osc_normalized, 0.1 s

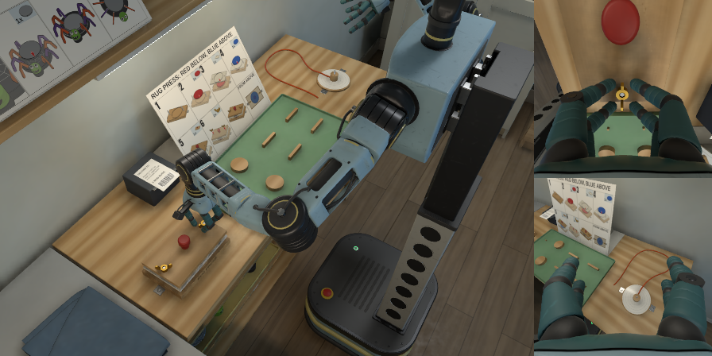R 417 -350 299, 69 46 -56, 52 -85 -5, 112, tips 19 -66 131, 19 66 131, -19 66 131, -19 -66 131. L 413 436 77, 0 0 -100, 100 -2 0, 17, tips 19 17 131, 19 -17 131, -19 -17 131, -19 17 131. Base. Camera -142 972 1141, 36 -54 -76, -83 -55 0

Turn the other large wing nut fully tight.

[0.000, 0.000, 0.000, 0.000, 0.000, 0.000, -1.00, 0.000, 0.000, 0.000, 0.000, 0.000, 0.000, 0.000, 0.000, 0.000, 0.000, 0.000, 0.000, 0.000, 0.000, 0.000, 0.000, 0.000, 0.000, 0.81, 0.000, -0.031, 0.000, 0.000, 0.030, 0.001, 0.000, 0.037, 0.000, 0.000, -0.038, -0.001, 0.000, 0.000, 0.000]
